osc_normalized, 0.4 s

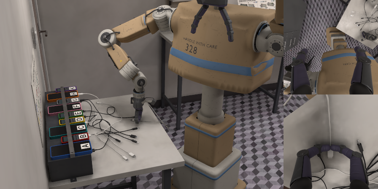R 177 -316 -1, 2 -3 -100, 86 51 0, 0, tips 0 -8 130, 0 7 131. L 255 124 559, 0 0 -100, 0 -100 0, 126, tips 0 75 146, 0 -74 147. Base. Camera 1204 715 870, -64 -63 -44, -69 72 -2

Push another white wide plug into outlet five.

[0.080, -0.038, 0.104, 0.001, 0.001, 0.041, 1.00, 0.000, 0.000, 0.000, 0.000, 0.000, 0.000, 0.000, 0.000, 0.000, 0.000, 0.000, 0.000, -1.00, 0.000, 0.000, 0.000, 0.000, 0.000, 0.000, 0.000, 0.000, 0.000]
